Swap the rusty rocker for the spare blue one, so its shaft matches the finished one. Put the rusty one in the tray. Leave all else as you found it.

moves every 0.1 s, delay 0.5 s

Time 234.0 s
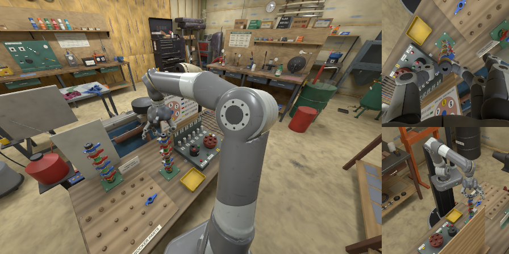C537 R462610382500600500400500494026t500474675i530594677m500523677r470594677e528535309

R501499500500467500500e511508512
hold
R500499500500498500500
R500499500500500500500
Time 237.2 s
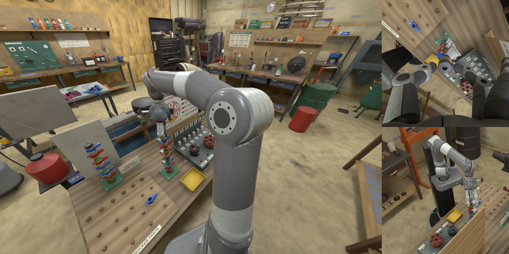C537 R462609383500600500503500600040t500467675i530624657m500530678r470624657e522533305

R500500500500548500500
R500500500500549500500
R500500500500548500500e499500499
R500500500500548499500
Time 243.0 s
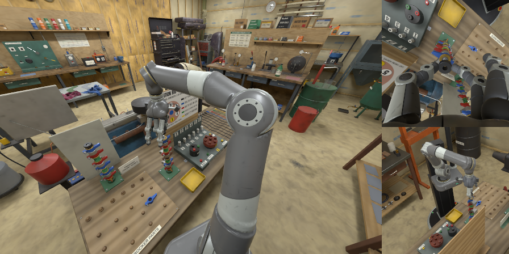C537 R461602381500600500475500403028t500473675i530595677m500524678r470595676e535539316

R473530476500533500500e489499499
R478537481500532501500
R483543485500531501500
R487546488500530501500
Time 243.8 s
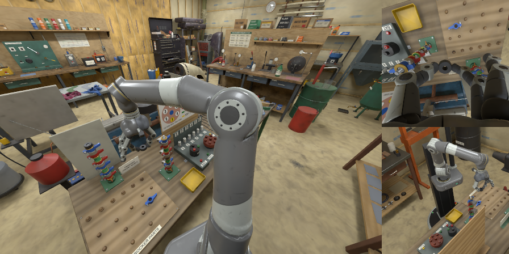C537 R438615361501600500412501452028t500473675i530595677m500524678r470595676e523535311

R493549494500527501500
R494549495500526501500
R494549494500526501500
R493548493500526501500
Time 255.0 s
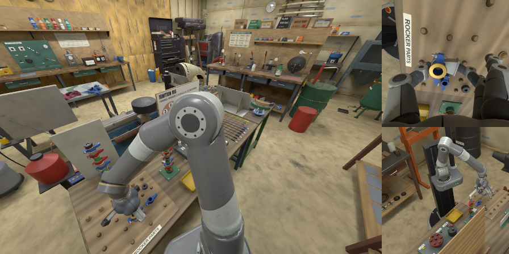C537 R431675312498600502415497553055t500459676i530599675m500537678r470595676e503536308

hold
hold
R500506500
R500514501
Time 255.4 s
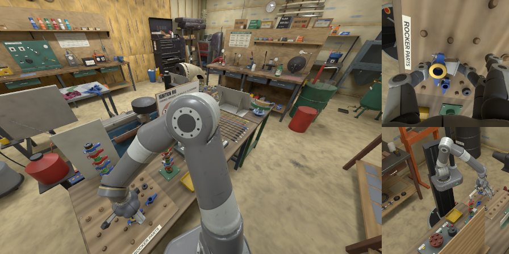C537 R430677311498600502415497553055t500459676i530599675m500537678r470595676e501537309

R500517501499500500500
R500515501
R500511500
R500507500
R501503500
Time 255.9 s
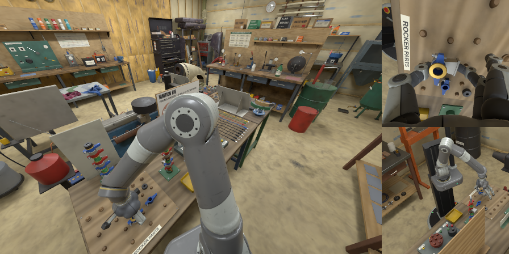C537 R430679311497600502415497553055t500459676i530599675m500537678r470595676e500538310

R501500500
hold
hold
R500501500t500507499m500489498
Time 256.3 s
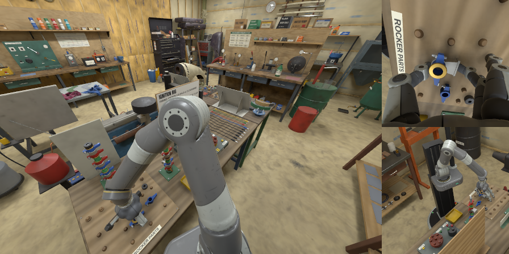C537 R430686311498600501415498553055t500459676i530599675m500537678r470595676e496541314

Rt500499500m500499500
Rt500498500m500501500
Rt500497500m500503500
Rt500497500m500504500
R500499500t500492500i500507496m500509500r500508496
R501489500t500491500i500514491m500507500r500516492
R501478501t500494500i500515491r500522487
R503469506501500500500t500498500i500514490r500519488e522488487
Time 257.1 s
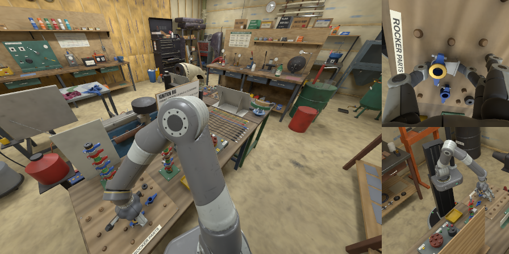C537 R430686311497600501415497553059t500457676i530599675m500539678r470595676e495541315

R506465514501501500500t500501500i500513490r500514490
R511464525500502500500i500510492r500508493
R514464532499503500500i500507494r500504496
R516465536499503499500r500502498
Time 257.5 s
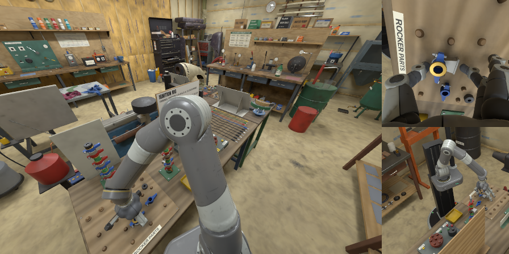C537 R430683311497600501415497553073t500450676i530607670m500546678r470606671e497540313

R516466538500503499500i500501499r500505496
R516466537500503500500i500503497r500505496
R517466537500503500500r500504496
R517465538500503499500r500501499
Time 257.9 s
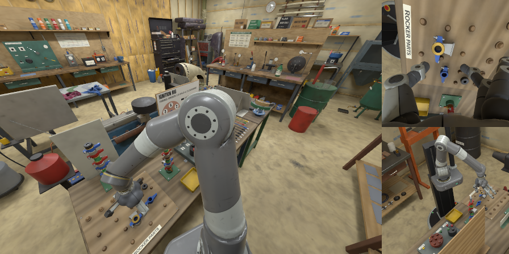C537 R434667319497600502416496555074t500450676i530623659m500547678r470622659e508534306

R516466537500503499500r500501499
R516466537500503500500r500503497
R517466537500503500500r500503497
R517465537500503499500
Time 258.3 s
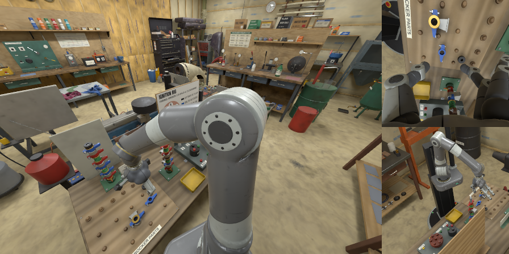C537 R441652335497600502419496559074t500450676i530622659m500547678r470624657e516530295

R516466537500503499500r500503497
R516466537500503500500
R517466537501503500500e509504518
R516467536501503499500e510505521
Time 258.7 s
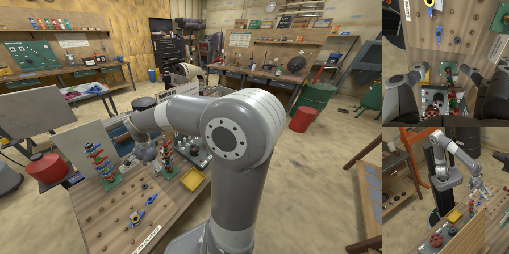C537 R449635354497600502422496563074t500450676i530622659m500547678r470623659e518529290

R515470534e507506521
R510479525500502500500
R506487515
R504493508
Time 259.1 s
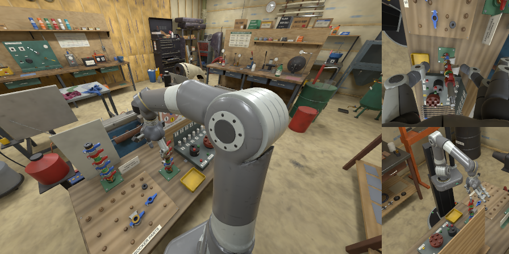C537 R455621368497600502425496565074t500450676i530622659m500547678r470622659e520530293

R502496505
hold
R500499500
R500499500
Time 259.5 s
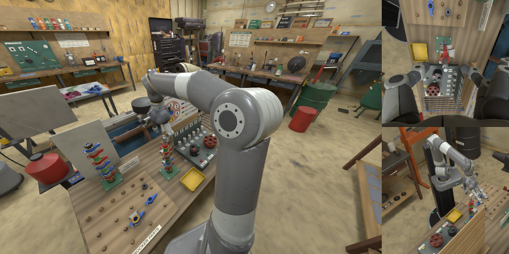C537 R461609381497600502427496568074t500450676i530622659m500547678r470622659e524532301

hold
hold
R500505500t500504500i500502498m500496500r500502498
R500510500t500505500m500495500
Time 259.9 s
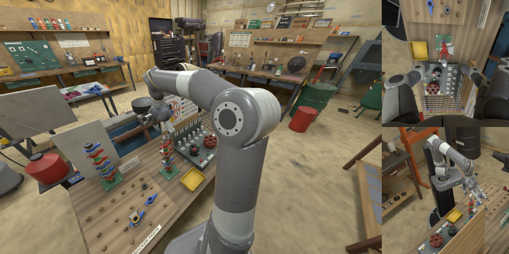C537 R462608383497600502427496568074t500450676i530622659m500547678r470622659e524532303

R500513500t500505500
R500515500t500505500i500503497m500495500r500503497
R500516499t500505500m500495500
R500517500t500505500m500495500
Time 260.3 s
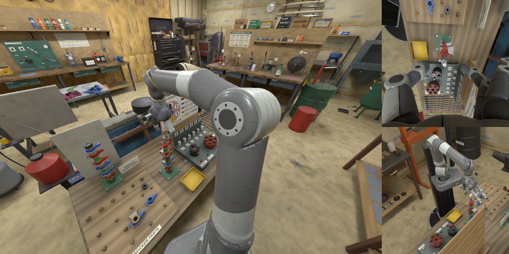C537 R462608383497600503427496568073t500450676i530622659m500547678r470622659e524532303

R500516500t500505500m500495500
R500516500t500505500m500495500
R500515500t500505500m500495500
R500514500t500505500m500495500
